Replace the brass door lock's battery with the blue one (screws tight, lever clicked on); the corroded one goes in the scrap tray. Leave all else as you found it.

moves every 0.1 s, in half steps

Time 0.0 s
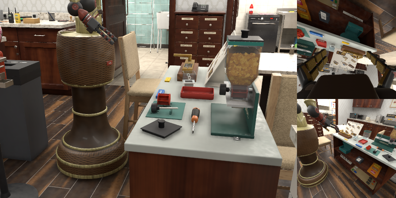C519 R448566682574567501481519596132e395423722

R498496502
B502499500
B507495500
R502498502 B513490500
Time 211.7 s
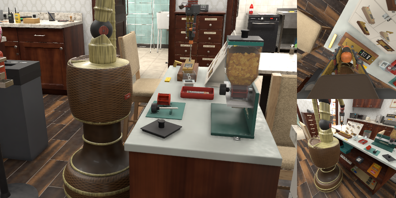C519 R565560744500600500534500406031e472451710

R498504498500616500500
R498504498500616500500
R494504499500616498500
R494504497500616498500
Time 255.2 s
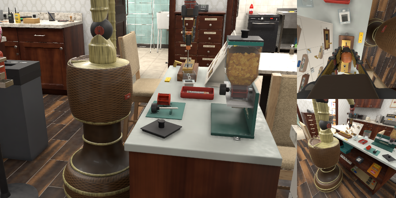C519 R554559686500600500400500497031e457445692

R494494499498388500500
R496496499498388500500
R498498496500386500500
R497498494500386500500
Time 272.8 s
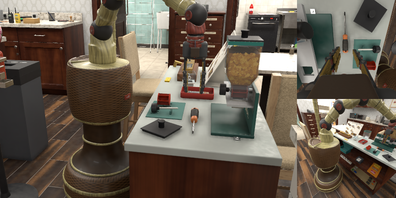C519 R542587542502600498401502511045e480484622

R500454581486460498500
R502470600483448496500
R504482614481440496500
R506486616481438494500
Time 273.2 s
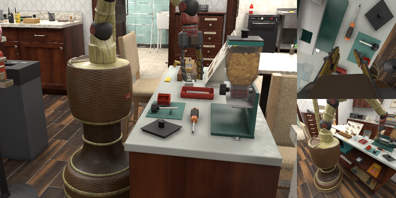C519 R543581564509599485405504470051e473466641

R507488618481438496500
R506490616481438496500
R506490616481436496500
R506490616484436498500
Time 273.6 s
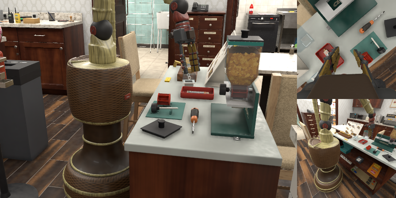C519 R545579590521595477430499429051e464455661

R506492616484436500500
R506494614484436500500
R506494612486436500500
R506494610486436502500
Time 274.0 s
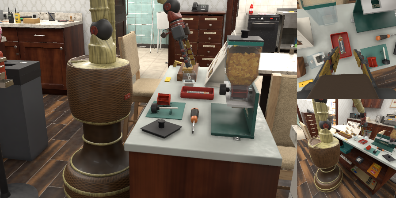C519 R546578615532592478471487405051e455450675

R506494610486436504500
R507494608487436506500
R505496608487436506500
R505498608487436506500
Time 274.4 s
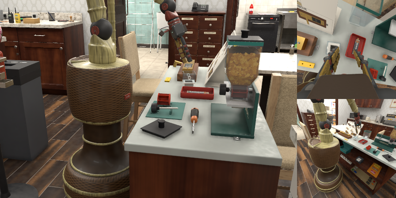C519 R547578639538591483519474405051e448447684

R505496608487434508500
R507496608487434508500
R507498608487436508500
R505498608487436510500
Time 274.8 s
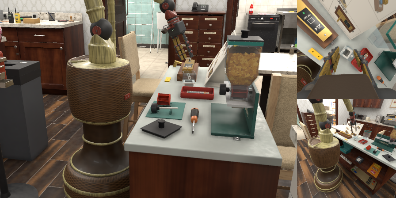C519 R549578663539592491563466430051e444447689

R505498606491436509500
R505498606493434509500
R505498604495434511500
R507500604498436512500
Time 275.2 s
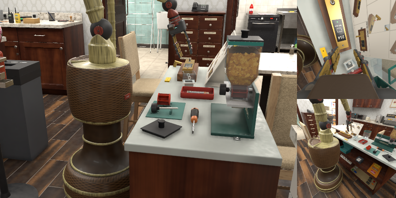C519 R549578686533594502590469471051e444447692

R507502604500436514500
R505502602502436516500
R504502600506438515500
R504502600508438517500
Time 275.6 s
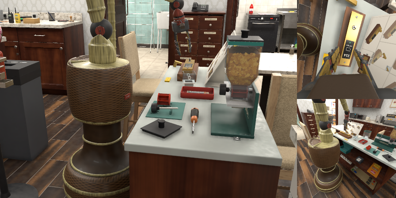C519 R550580709518597514597480516051e453448694

R504504598509438521500
R504506596511438523500
R504506596513440525500
R504506596513440527500
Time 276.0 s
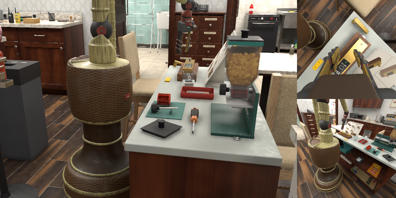C519 R551582730491597522581494558051e469453699

R502506595514440529500
R502508595514440529500
R504508594516440528500
R501508593516442528500
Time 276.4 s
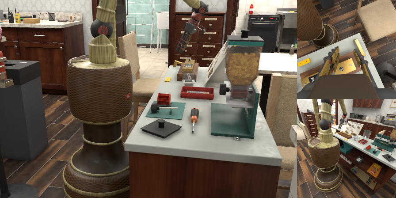C519 R551585751461590519547501588051e489464710

R501508589514444529500
R502506582513448527500
R502504562510462519500
R498502536507476511500
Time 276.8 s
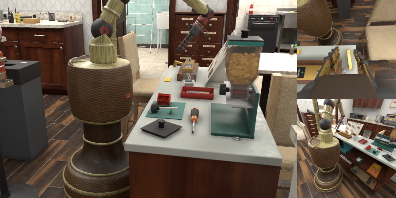C519 R552587766442581508514500599051e504479723

R498496514505488505500
hold
hold
R498498500
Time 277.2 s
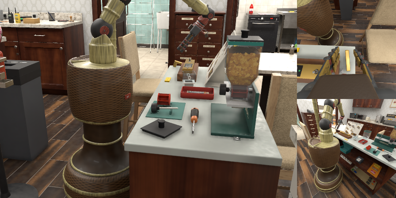C519 R552587767440580507511499599051e506482725

hold
hold
R498496498
R496496497
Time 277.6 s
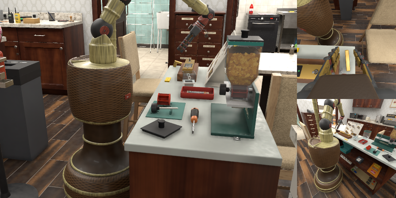C519 R552587768440580508511499599051e506482725

R496496497
hold
hold
R494506501500500500494
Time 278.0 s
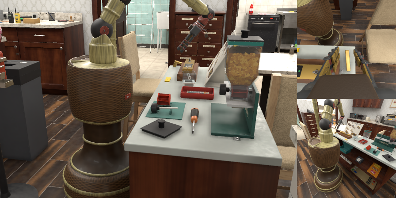C519 R552587767440580508511499599051e506482725

R490518501500498500500
R484538502500496500500
R480552502500496500500
R478558503500496500500
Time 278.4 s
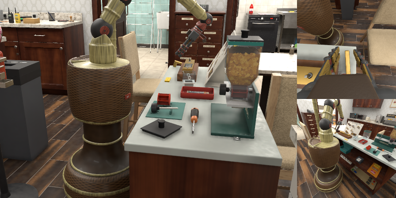C519 R548597768440580506508499600048e507485727

R482558502502496500500
R488554501
R492546501
R496534500
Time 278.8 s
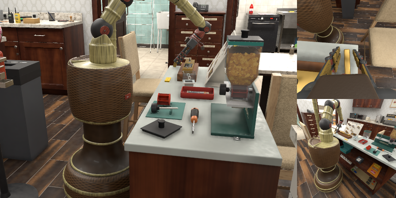C519 R547609768439579506507498600045e510490729

R496522499
hold
hold
R498496500
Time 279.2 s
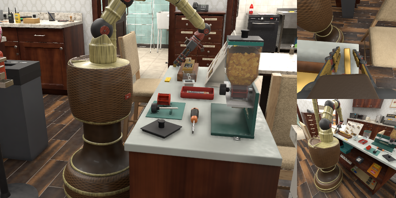C519 R546611768439579506507498600045e510492729

R498498500500500498460
R498498500500500498460
R498496498500500500460
hold
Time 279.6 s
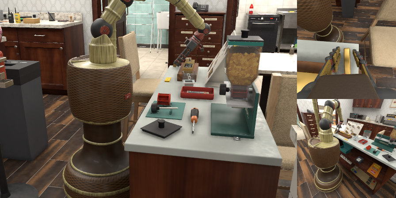C519 R547611768440580506507498600044e510492729

hold
R496496500500500500460
R496496500500500500465
hold
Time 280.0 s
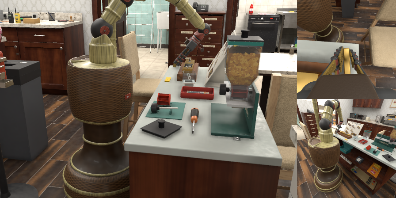C519 R546611768440580506507498600022e510492729

R498496498
hold
hold
hold
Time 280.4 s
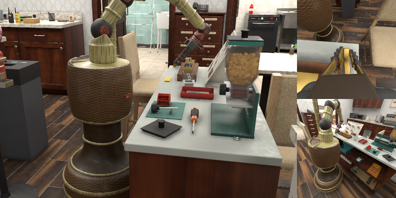C519 R546611768440580506507498600021e510492729

R498484498
R498466498500502498500
R498442500497514492500
R498424500494526487500
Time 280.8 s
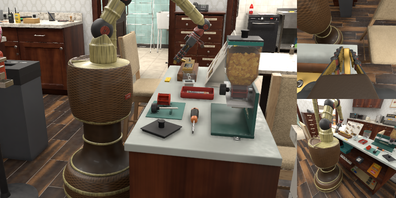C519 R547603768443582509514500599021e507487727

R498414498494536485500
R499418494492544483500
R504432487490554483500
R506446483488564485500
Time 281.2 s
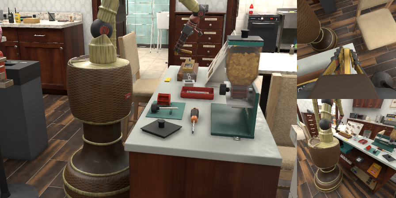C519 R547587767460589521550502587021e494470719

R507458479486570488500
R509464475486574488500
R510470470487576490500
R510474469489578491500
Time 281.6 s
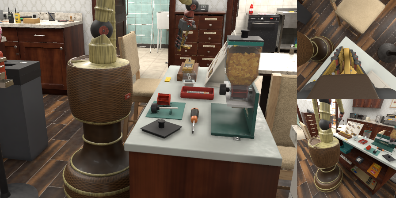C519 R550581761483594529589502546021e480459712

R510478467489580493500
R510482465491580495500
R510484465494580497500
R509488463496582499500
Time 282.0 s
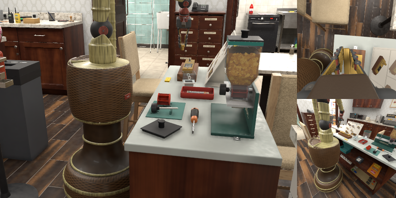C519 R553578753504596528599500486021e468452706

R509492463498582498500
R511494462498582500500
R511494462500582500500
R509498463500580498500
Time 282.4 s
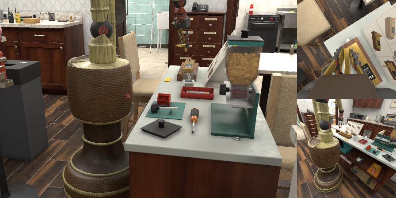C519 R556577745520596521572500430021e461449704

R508500465500578496500
R508502467500576496500
R508502469500572496500
R508504469499570494500
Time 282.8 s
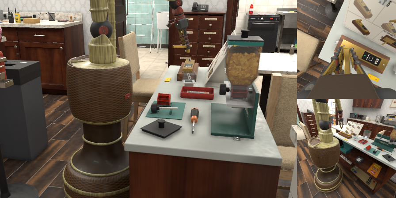C519 R559579738530595506523499403021e459448704

R506508471499568494500
R505512473500564496500
R503516479500546496500
R501520490500522498500
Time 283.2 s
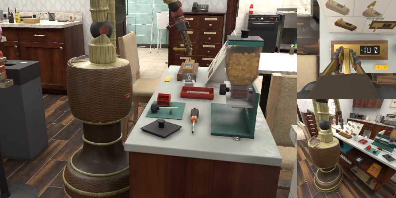C519 R560583733534594494484499401021e460450706

R498518496
R498506498500502500500
hold
hold
R496496500
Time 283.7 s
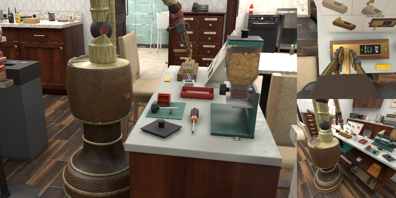C519 R560585733533594493482499402021e462451707

R496498500
R498502498
R500506498
R498508498
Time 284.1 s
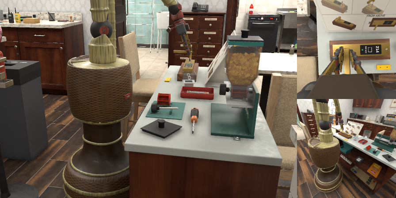C519 R560586733533594493482499402021e463452707

R498508500
R498506500
R498502500
hold
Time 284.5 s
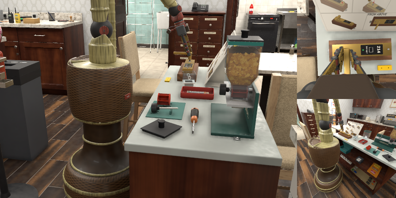C519 R560588733533594493482499402021e464453708

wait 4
R496494499
hold
hold
R496496499500500500500
hold
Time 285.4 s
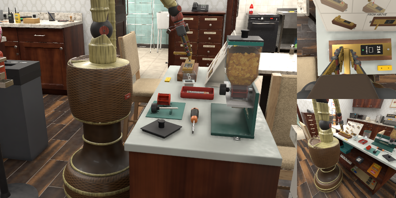C519 R560588733534594493482499402021e464453708

hold
R496502500
R496506500
R496510499
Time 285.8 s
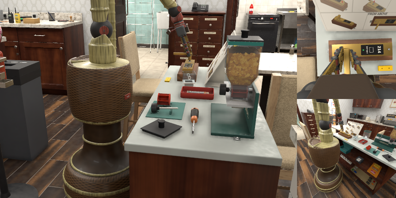C519 R560590733534594493482499402021e464453708

R496512499
R496512499
R496512499
R496514499
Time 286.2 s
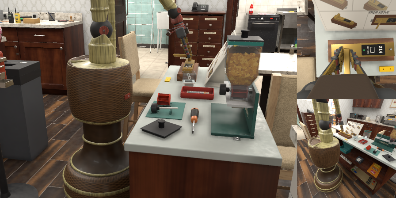C519 R560591733534594493482499402021e465454708

R496518499
R496520499
R496518499
hold
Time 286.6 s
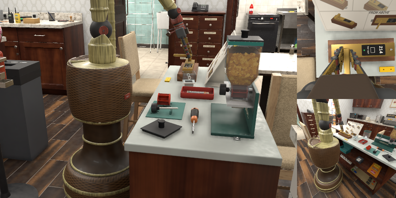C519 R560592733535594493482499402021e466454709

hold
R496508499
R494500499
R494494499
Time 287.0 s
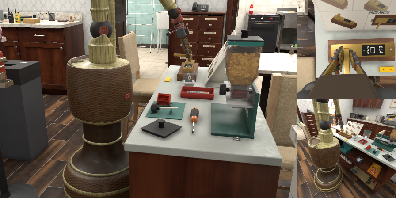C519 R560592733534594493482499402021e466454709

R494490499
hold
hold
R496494499
R496494499500500500500
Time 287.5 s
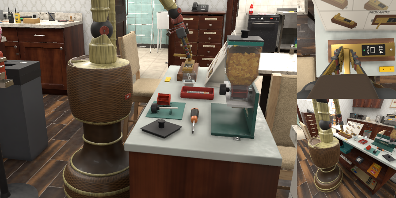C519 R560592733534594493482499402021e465454708

hold
hold
R496494499500500500524
hold
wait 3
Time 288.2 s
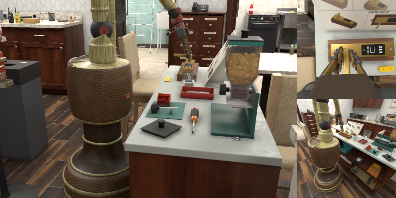C519 R560592733534594493482499402027e465454708

hold
hold
R498498500
hold
hold
